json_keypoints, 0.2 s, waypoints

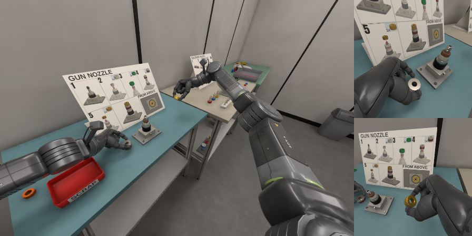R 635 -349 156, -20 64 -75, 95 30 0, 15, tips 15 26 124, 15 66 125, 7 45 62, -10 43 56, -22 42 51. L 549 -54 34, -1 -71 -71, -100 1 0, 22, tips 15 -21 124, 16 -72 125, 6 -45 63, -10 -42 56, -22 -41 51. Base. Camera 153 -47 437, 68 -44 -59, -49 -87 8
{"right": {"points": [658.2, -425.0, 245.7, 618.1, -353.7, 156.2, 651.2, -343.4, 156.3], "thumb": [14.5, 25.9, 124.3], "index": [14.8, 66.0, 125.4], "middle": [6.8, 45.2, 62.3], "ring": [-10.1, 43.2, 55.6], "little": [-22.0, 41.6, 51.0]}, "left": {"points": [550.4, 31.0, 119.1, 528.2, -53.5, 34.2, 570.5, -54.0, 34.2], "thumb": [15.1, -21.2, 124.2], "index": [15.6, -72.1, 125.5], "middle": [6.5, -44.8, 63.4], "ring": [-10.4, -42.1, 56.1], "little": [-21.8, -41.2, 51.4]}, "base": [0.0, 0.0, 0.000]}

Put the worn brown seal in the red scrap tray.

{"right": {"points": [657.9, -424.9, 246.2, 624.6, -351.5, 156.8, 644.0, -345.4, 156.9], "thumb": [15.9, 40.7, 120.4], "index": [17.1, 51.5, 121.3], "middle": [6.8, 44.5, 63.1], "ring": [-10.3, 43.5, 55.4], "little": [-21.4, 41.3, 51.4]}, "left": {"points": [552.2, 27.4, 156.0, 526.9, -57.0, 71.1, 575.3, -57.6, 71.0], "thumb": [15.1, -19.2, 124.2], "index": [15.6, -74.1, 125.5], "middle": [6.5, -43.8, 69.4], "ring": [-9.4, -39.1, 59.1], "little": [-21.8, -40.2, 55.4]}, "base": [0.1, 0.0, 0.000]}
